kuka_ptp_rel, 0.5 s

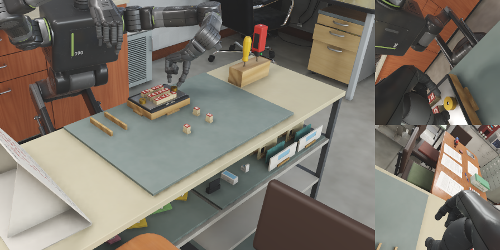R joints 140 23 -86 72 87 -92 49, 609 -102 323, 0 0 -100, 100 1 0, 21, tips 15 22 124, 15 72 126, 6 43 74, -10 40 66, -22 39 60. L joints 119 48 -98 89 140 -98 -127, 470 197 85, 9 -32 -94, 97 26 1, 17, tips 16 -24 124, 15 -69 125, 6 -44 67, -10 -41 59, -22 -40 53. Torso joints 126. Base. Camera 1717 -582 793, -71 48 -52, 54 84 4

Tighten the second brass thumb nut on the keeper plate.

R: PTP_REL {A1 -0.11, A2 -0.06, A3 -0.04, A4 -0.18, A5 -0.03, A6 0.07, A7 -0.11}
R: GRIP(21.7)
L: PTP_REL {A1 8.65, A2 16.65, A3 -6.13, A4 24.24, A5 -16.34, A6 37.23, A7 55.41}
L: GRIP(17.6)
L: SET_middle({middle_x 0.0, middle_y 0.6, middle_z 1.4})
L: SET_ring({ring_x 0.1, ring_y 0.1, ring_z 5.8})
L: SET_little({little_x -0.2, little_y -1.3, little_z 3.1})
